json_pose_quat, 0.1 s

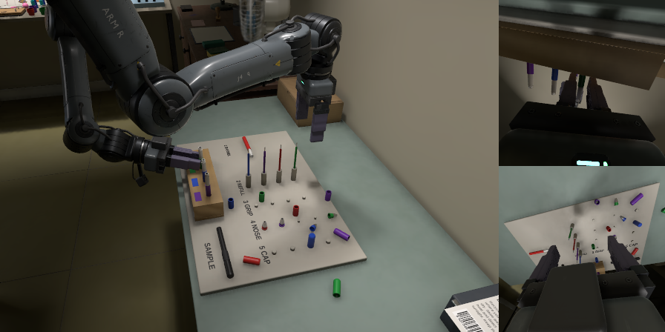R 462 -38 984, 0 0 -100, 0 -100 0, 94. L 197 40 863, 95 -21 -21, 22 98 0, 23. Base. Camera 176 -724 1409, 17 78 -60, 98 -20 0
{"right": {"position": [0.462, -0.038, 0.984], "rotation": [0.000, 1.000, 0.000, 0.000], "gripper": 0.094}, "left": {"position": [0.197, 0.040, 0.863], "rotation": [0.625, 0.086, 0.773, -0.068], "gripper": 0.023}, "base": [0.000, 0.000, 0.000]}

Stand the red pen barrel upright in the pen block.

{"right": {"position": [0.462, -0.038, 0.983]}, "left": {"position": [0.187, 0.055, 0.873], "rotation": [0.595, 0.119, 0.795, -0.020]}}
